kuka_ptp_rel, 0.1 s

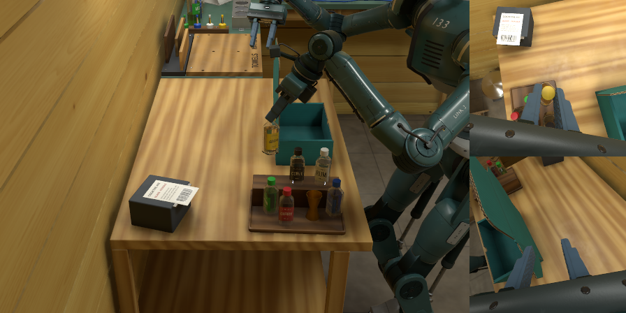R joints 51 43 -17 95 -95 97 -31, 527 -238 256, 29 60 -74, 90 -44 0, 40. L joints 60 33 -34 101 -128 102 6, 565 200 243, 50 -15 -85, -51 -84 -15, 19. Torso joints 427. Base. Camera 798 1414 874, -10 -85 -52, -99 12 -1

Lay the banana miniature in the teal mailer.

R: PTP_REL {A1 -0.19, A2 0.02, A3 0.02, A4 0.03, A5 -0.03, A6 -0.12, A7 -0.10}
L: PTP_REL {A1 2.31, A2 0.78, A3 -2.58, A4 0.50, A5 2.06, A6 0.16, A7 -1.93}
L: GRIP(14.1)
SET_torso({t1 1.1})
